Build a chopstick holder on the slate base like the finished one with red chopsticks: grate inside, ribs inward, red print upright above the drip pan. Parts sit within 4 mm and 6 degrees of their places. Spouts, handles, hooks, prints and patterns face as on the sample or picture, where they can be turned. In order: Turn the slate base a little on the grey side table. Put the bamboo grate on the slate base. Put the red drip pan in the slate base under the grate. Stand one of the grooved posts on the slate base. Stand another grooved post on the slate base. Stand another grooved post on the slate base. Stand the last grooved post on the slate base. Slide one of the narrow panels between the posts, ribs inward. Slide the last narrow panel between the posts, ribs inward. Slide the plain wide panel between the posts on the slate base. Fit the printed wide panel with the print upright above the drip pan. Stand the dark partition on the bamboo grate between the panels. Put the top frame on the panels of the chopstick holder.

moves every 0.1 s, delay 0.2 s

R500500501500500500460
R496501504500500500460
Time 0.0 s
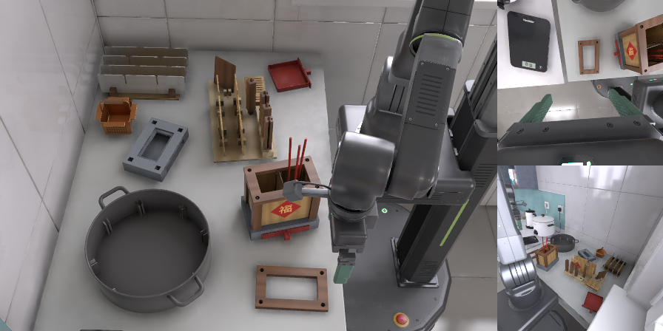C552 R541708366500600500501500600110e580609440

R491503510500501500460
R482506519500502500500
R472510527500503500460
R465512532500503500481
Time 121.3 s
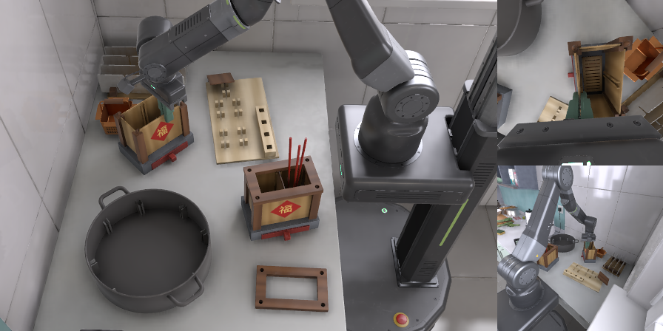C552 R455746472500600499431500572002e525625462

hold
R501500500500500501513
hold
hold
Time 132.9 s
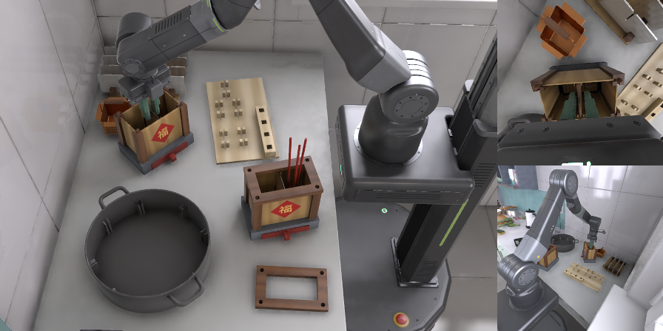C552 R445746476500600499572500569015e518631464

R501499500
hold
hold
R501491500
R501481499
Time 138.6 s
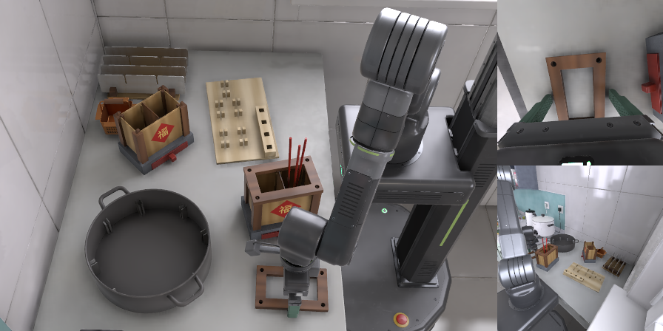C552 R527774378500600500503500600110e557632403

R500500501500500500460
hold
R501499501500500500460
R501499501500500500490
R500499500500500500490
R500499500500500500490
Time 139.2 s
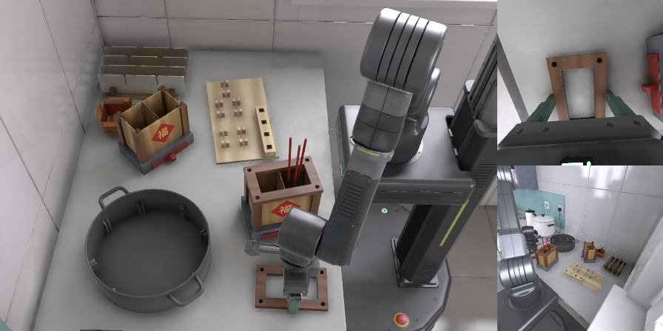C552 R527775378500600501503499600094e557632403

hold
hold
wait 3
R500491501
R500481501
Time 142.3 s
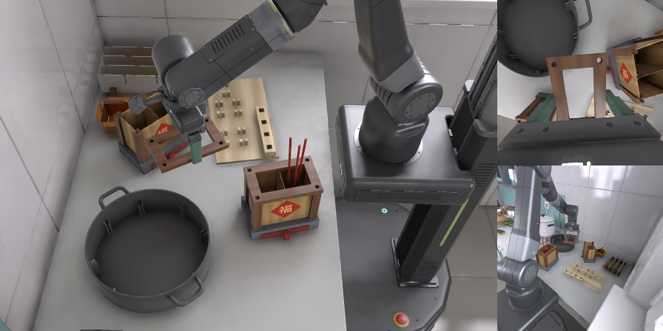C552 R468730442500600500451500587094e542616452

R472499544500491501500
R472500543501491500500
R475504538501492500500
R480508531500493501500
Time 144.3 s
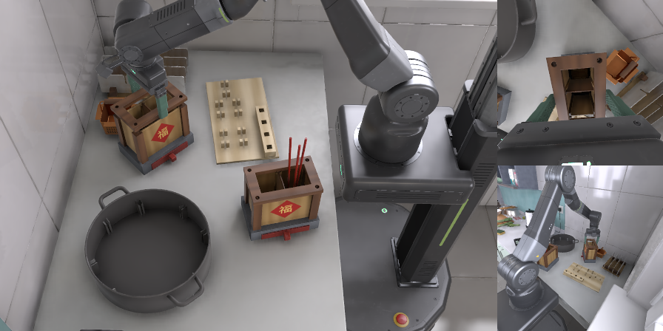C552 R445737475500600500431500573094e522627464

R501504500
R501503500
R501501500
hold
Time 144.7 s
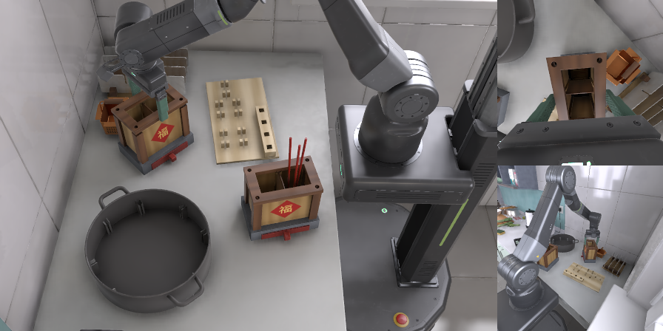C552 R445739475500600500431500573094e521628464

hold
R501503500
R501507500
R501507499
R501506499
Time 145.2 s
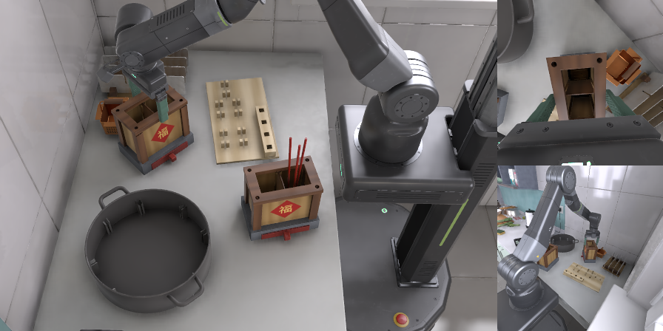C552 R445740475500600500431499573094e521628464

hold
R501505500
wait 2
R501502500
R501499500500500499513
hold
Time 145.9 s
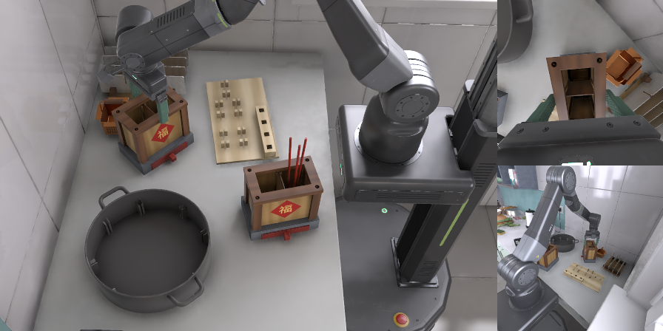C552 R445741475500600500431499573094e520629464

hold
hold
hold
hold
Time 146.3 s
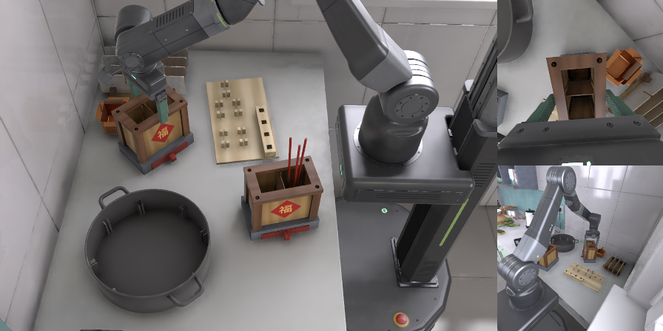C552 R445740475500600500431500573094e520629464

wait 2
R501494500
R501486500
R501475500
R501466500
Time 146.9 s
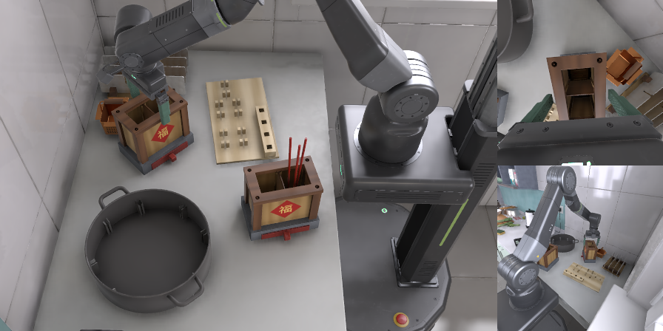C552 R445740475501600500431500573107e521628464

R501462500
R501464500
R501473500
R501483500
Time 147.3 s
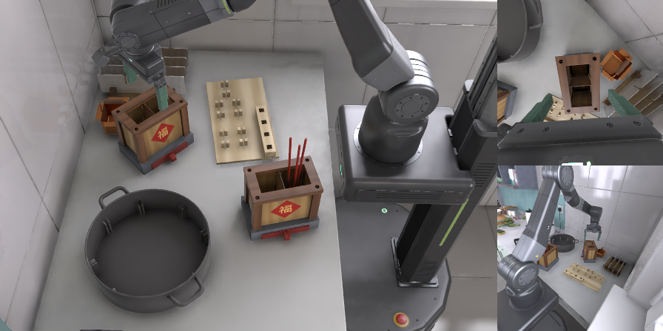C552 R446726475500600500431500573107e527624464

R500492500
hold
hold
hold
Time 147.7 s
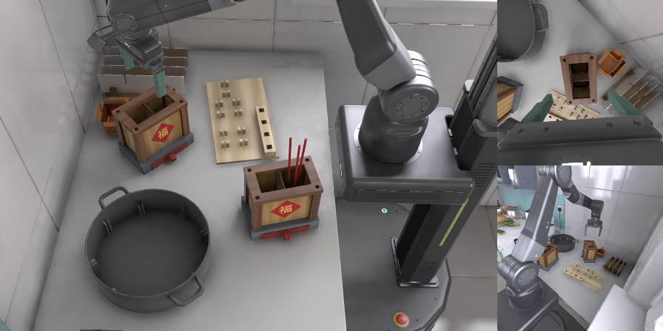C552 R445718475500600500431500573107e529622464

hold
hold
hold
hold
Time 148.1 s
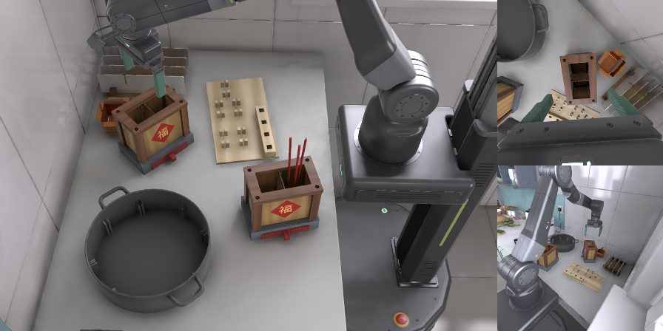C552 R445718475501600500431500573107e529622464

hold
hold
hold
hold
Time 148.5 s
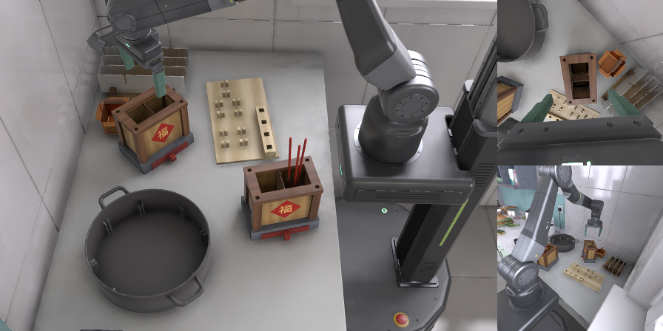C552 R445718475501600500431500573107e529622464

done
